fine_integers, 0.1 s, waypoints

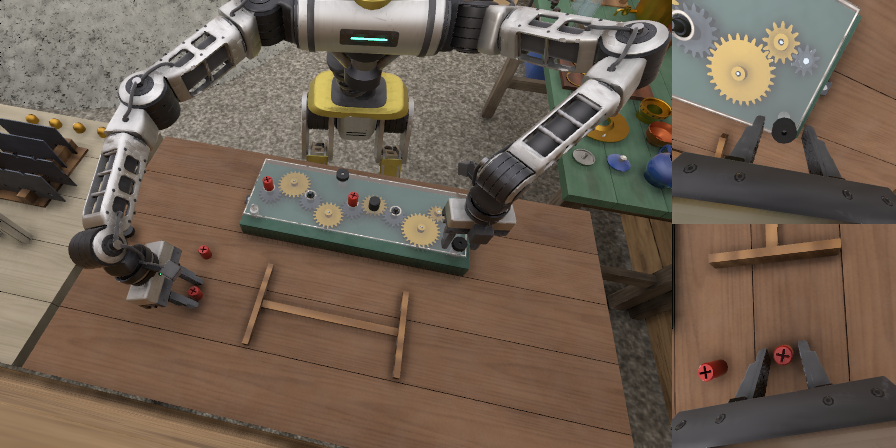R 567 -330 860, -1 42 -91, 100 0 -1, 37. L 461 202 927, 0 0 -100, 0 100 0, 48. Base. Camera 809 -50 1559, -51 0 -86, -4 100 2
56671,-32964,86039,-19814,-19778,-4290,3703,46099,20173,92717,22,-31396,10,4832,0,0,0

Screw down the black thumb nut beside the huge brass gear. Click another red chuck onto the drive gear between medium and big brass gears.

56669,-32906,86100,-19817,-19822,-4455,3,46099,20160,92749,-124,-31443,-11,832,-57,0,0
